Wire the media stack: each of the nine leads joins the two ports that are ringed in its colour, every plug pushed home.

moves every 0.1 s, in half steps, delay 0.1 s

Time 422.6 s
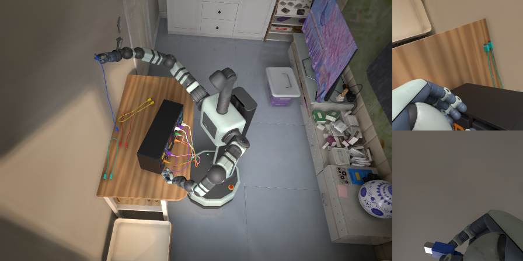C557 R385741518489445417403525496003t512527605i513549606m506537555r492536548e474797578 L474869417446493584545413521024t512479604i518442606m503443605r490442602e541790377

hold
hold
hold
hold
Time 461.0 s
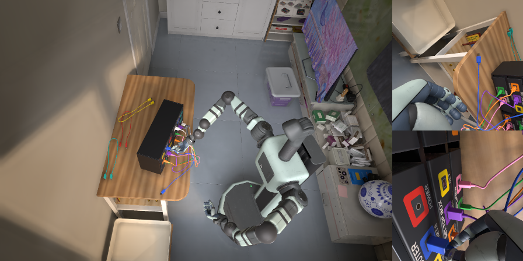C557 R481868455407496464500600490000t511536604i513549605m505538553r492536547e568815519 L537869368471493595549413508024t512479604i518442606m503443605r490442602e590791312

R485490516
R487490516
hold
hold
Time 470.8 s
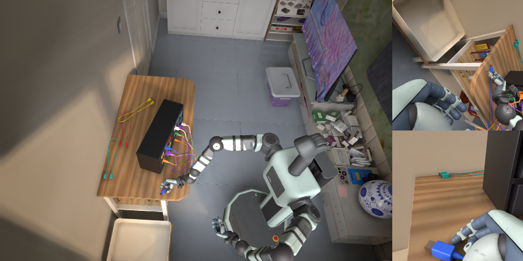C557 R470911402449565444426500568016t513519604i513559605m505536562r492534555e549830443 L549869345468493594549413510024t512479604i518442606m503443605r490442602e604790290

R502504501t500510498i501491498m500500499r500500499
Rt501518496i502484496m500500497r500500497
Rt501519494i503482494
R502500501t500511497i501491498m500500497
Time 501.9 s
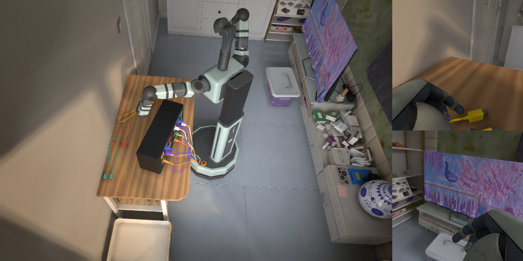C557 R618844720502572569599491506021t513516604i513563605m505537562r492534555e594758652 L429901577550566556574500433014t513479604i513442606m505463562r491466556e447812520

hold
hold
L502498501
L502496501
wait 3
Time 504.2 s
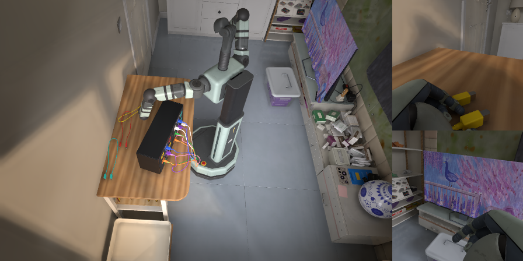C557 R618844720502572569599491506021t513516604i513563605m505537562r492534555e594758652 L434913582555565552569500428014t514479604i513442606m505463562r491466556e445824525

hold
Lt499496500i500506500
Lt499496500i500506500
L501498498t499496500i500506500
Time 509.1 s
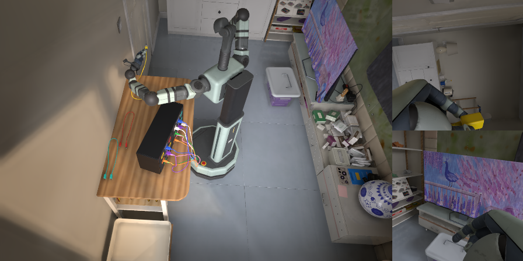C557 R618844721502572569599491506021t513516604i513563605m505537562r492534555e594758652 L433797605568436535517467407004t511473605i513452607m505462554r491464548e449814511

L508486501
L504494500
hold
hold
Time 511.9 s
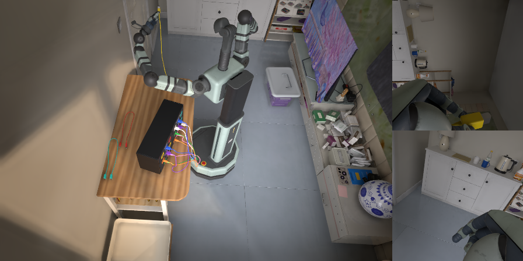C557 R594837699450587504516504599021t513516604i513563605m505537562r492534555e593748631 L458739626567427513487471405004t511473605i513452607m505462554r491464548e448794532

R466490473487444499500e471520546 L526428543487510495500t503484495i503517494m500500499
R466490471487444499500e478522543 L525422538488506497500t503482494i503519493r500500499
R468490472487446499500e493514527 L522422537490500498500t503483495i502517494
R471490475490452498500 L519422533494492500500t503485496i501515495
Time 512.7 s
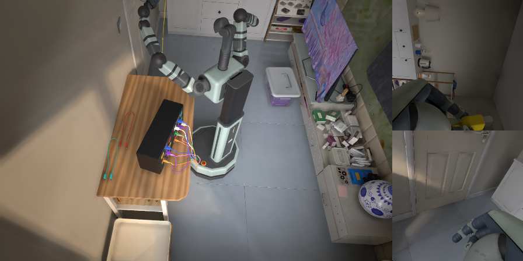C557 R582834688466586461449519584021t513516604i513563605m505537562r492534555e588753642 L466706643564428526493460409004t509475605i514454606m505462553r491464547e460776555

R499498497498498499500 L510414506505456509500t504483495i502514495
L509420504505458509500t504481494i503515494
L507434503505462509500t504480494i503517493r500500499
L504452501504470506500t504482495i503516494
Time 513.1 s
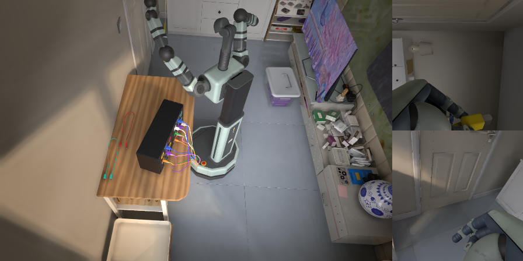C557 R582834687468585459447520583021t513516604i513563605m505537562r492534555e588753642 L467688646558431543524464410003t510474605i515453606m505462553r491464548e472764556

L503468499503480503500t504484496i500514495
L501484496t504487497i498511496
Lt504488497r500500501
L500500496m500500501
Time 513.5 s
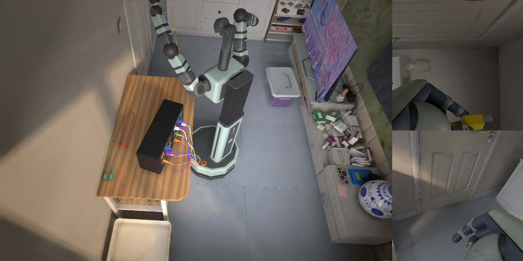C557 R582834688468585459448520583021t513516604i513563605m505537562r492534556e588753642 L468682646555432549536467413003t509473605i514452607m505462553r491464547e478759558

hold
hold
hold
hold
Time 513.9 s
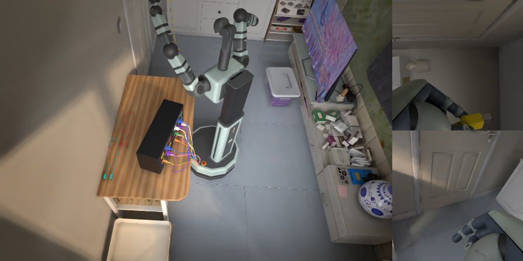C557 R581834688468585459448520583021t513516604i513563605m505537562r492534555e588753642 L467682646554432549536466413003t510473605i513452607m505462554r491464548e478759558

hold
hold
hold
hold
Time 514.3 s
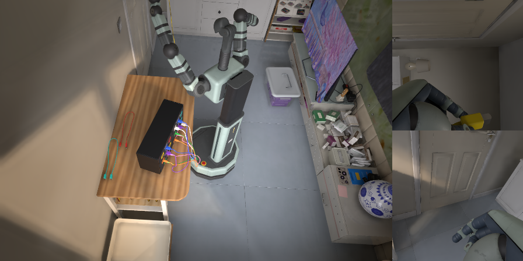C557 R581834688468585459448520583021t513516604i513563605m505537562r492534556e588753642 L467682646555432549536466413003t510473605i513452607m505462554r491464548e478759558

hold
hold
hold
hold
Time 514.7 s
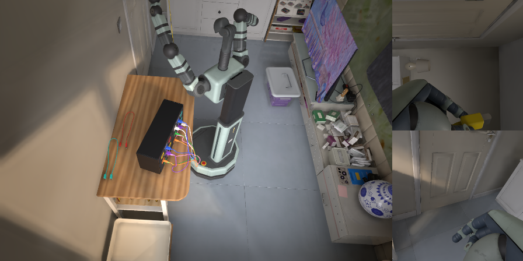C557 R581834688468585459448520583021t513516604i513563605m505537562r492534555e588753642 L467682646555432549536466413003t510473605i513452607m505462554r491464548e478759558

hold
hold
hold
B499501501
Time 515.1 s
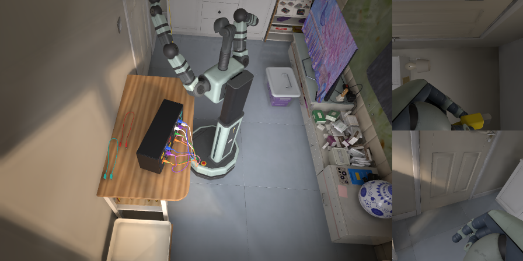C557 R581834688468585459448520583021t513516604i513563605m505537562r492534556e588753642 L467682646554432549536466413003t510473605i513452607m505462554r491464548e478759558

B496505504
B492510509
B488515514
R498494488502500501500 B484520519
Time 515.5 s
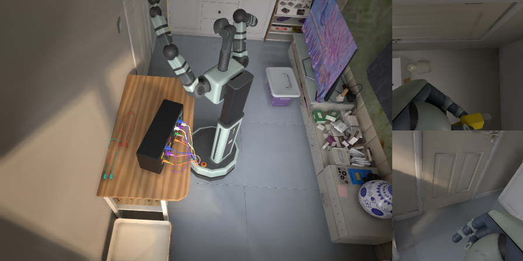C557 R578834684469585458446520581021t513516604i513563605m505537562r492534556e585753637 L465683640553432550538466414003t510473605i513452607m505462554r491464548e477759550

B480525523
B476529527
B473533531
B470537534
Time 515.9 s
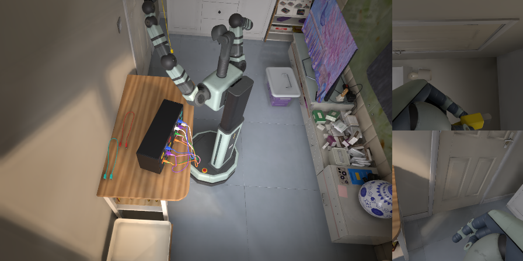C557 R567834670471585456440520578021t513516604i513563605m505537562r492534556e579753627 L457682618550432554544466417003t510473605i513452607m505462554r491464548e476759534

B466540538
B463544542
B461546544
B458549546
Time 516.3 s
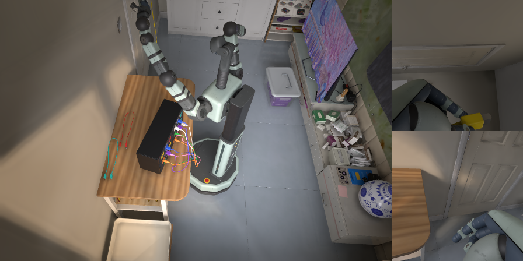C557 R551834645477585453431520570021t513516604i513563605m505537562r492534556e569753606 L449682581543432559553466422003t510473605i513452607m505462554r491464548e477759501

B456552549
B455553551
B454554551
B453554552
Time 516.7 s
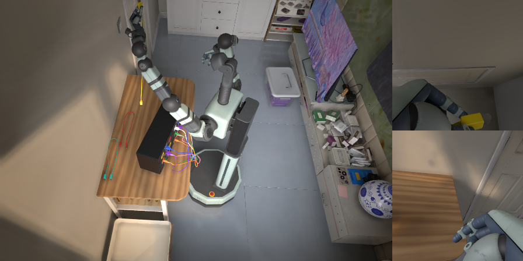C557 R536834612484585450421520559021t513516604i513563605m505537562r492534556e559753576 L444682533534432565564466431003t510473605i513452607m505462554r491464548e484759459

B453555552
B452555553
B453554552
B454553551
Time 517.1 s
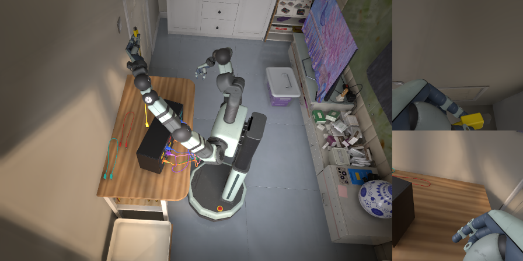C557 R525834574492585448413520546021t513516604i513563605m505537562r492534556e554753543 L447682481523432569574466442003t510473605i513452607m505462554r491464548e498759415

B456553550
B458550548
B459548546
B461545543
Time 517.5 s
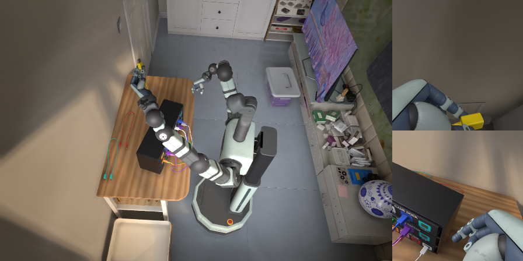C557 R520833538500585448407520532021t513516604i513563605m505537562r492534555e554753511 L457682434512432572582466454003t510473605i513452607m505462554r491464548e518759376

B465542539
B468538536
B471535533
B475531529
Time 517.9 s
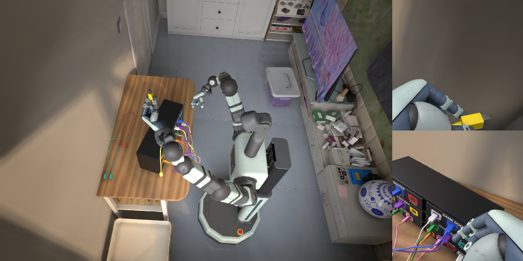C557 R521833506507585448404520520021t513516604i513563605m505537562r492534556e558753480 L472682395503432573588467465003t510473605i513452607m505462554r491464548e543759342

B479526524
B482522520
B486517516
B490513512
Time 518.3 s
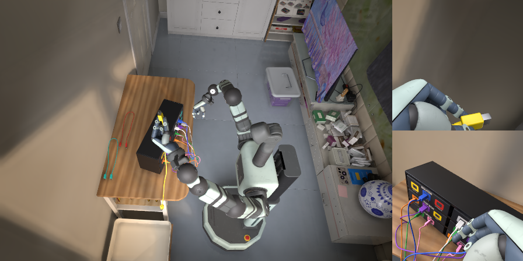C557 R523833491510585449403520514021t513516604i513563605m505537562r492534556e561753469 L480682377498432573589466470003t510473605i513452607m505462554r491464548e553759330

B495507507
hold
hold
hold
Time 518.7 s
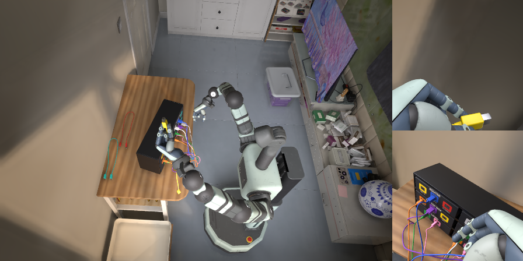C557 R523833487511585449403520512021t513516604i513563605m505537562r492534556e562753464 L483682372497432573590466472003t510473605i513452607m505462554r491464548e557759325

hold
hold
hold
hold
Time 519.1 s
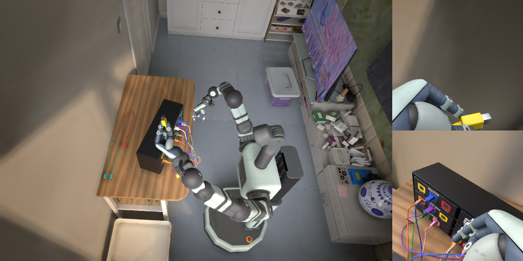C557 R523834488511585449403520512021t513516604i513563605m505537562r492534555e562753464 L483682373497432573590467472003t510473605i513452607m505462554r491464548e557759325

hold
hold
hold
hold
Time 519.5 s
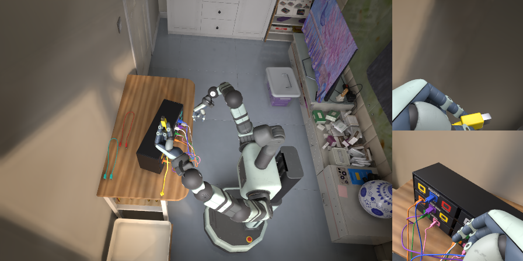C557 R523834488511585449403520512021t513516604i513563605m505537562r492534556e562753464 L482682374497432573590466472003t510473605i513452607m505462554r491464548e557759325

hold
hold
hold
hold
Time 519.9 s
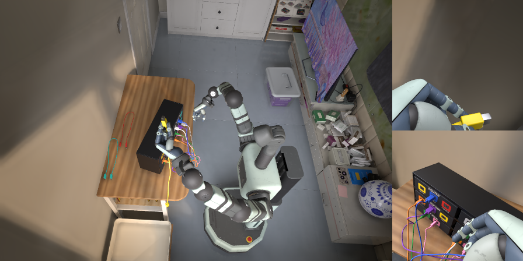C557 R523834488511585449403520512021t513516604i513563605m505537562r492534556e562753464 L482682373497432573590466472003t510473605i513452607m505462554r491464548e557759325

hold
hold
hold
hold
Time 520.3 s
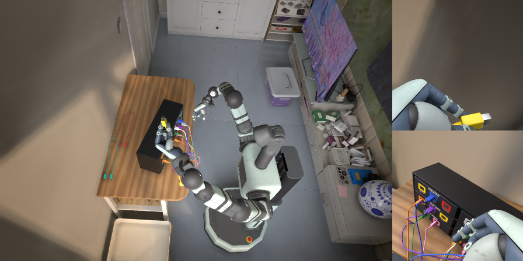C557 R523834488511585449403520512021t513516604i513563605m505537562r492534556e562753464 L482682373497432573590466472003t510473605i513452607m505462554r491464548e557759325

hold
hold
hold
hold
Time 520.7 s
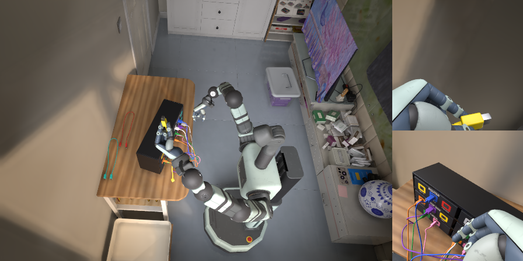C557 R523834488511585449403520512021t513516604i513563605m505537562r492534556e562753464 L482682373497432573590466472003t510473605i513452607m505462554r491464548e557759325

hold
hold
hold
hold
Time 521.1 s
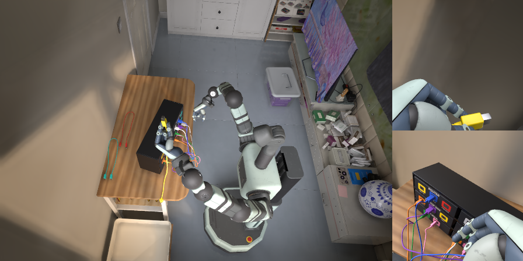C557 R523834488511585449403520512021t513516604i513563605m505537562r492534555e562753464 L482682373497432573590466472003t510473605i513452607m505462554r491464548e557759325

L501506503499502497500
L494516509498504495500
L487532516497506492500
L482544523496510490500
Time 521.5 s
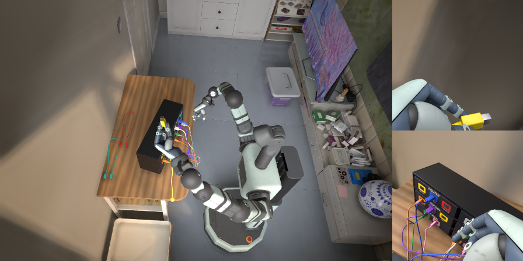C557 R523834488511585449403520512021t513516604i513563605m505537562r492534555e562753464 L480686376497433574588463470003t510473605i513452607m505462554r491464548e556760325

L477554530494512487500
L473562534493514484500
L472564536493514484500
L471566536493514484500
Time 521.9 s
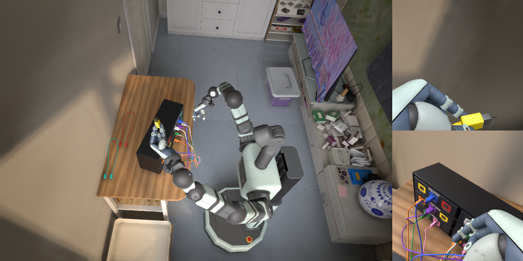C557 R523834488511585449403520512021t513516604i513563605m505537562r492534556e562753464 L475698382497436577581453465003t510473605i513452607m505462554r491464548e554762324

L471566534493516484500
L473566534492516484500
L473568534492514484500
L473568534492514484500
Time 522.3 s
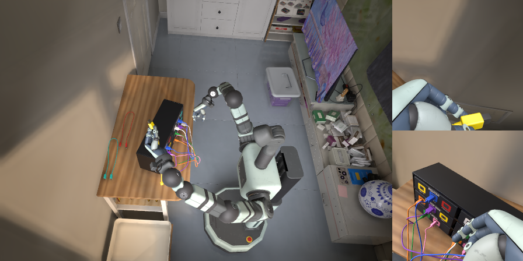C557 R523834488511585449403520512021t513516604i513563605m505537562r492534556e562753464 L468713390498441581570442459003t510473605i513452607m505462554r491464548e547767326

L474568533493516486500
L474568533493516486500
L474568533491516485500
L476566531490516487500
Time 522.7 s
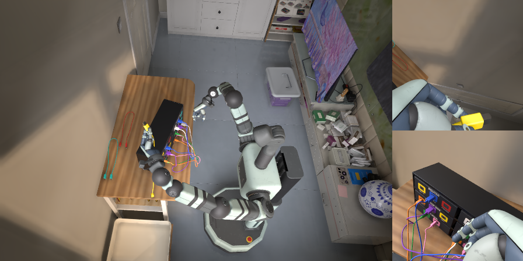C557 R523834488511585449403520512021t513516604i513563605m505537562r492534556e562753464 L461730399502447585556430455003t510473605i513452607m505462554r491464548e538776335

L480560529492512488500
L487552523493510491500
L497532512496508494500e494514552
L506512502e500502522
